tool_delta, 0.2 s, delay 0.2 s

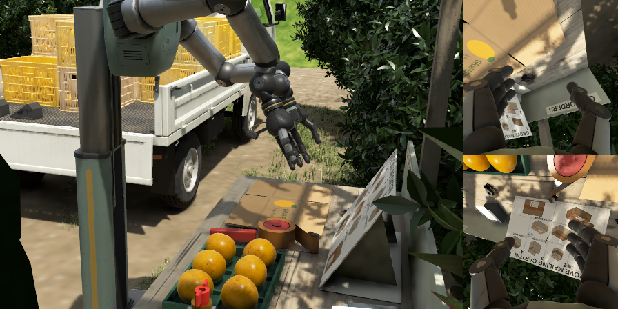R 188 426 1419, 40 81 -43, 27 34 90, 90, tips 0 -54 145, 23 53 147, 0 53 147, -23 53 147. L 279 498 1848, 44 86 -26, 76 -20 62, 89, tips 0 55 145, 23 -53 147, 0 -53 147, -23 -53 147. Base. Camera 683, 1 28 96, 100 -3 0

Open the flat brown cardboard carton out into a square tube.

R596545523473529504501t500500500i500500500m500500500r500500500 L441466576501502465501t500500500i500500500m500500500r500500500 B500500500
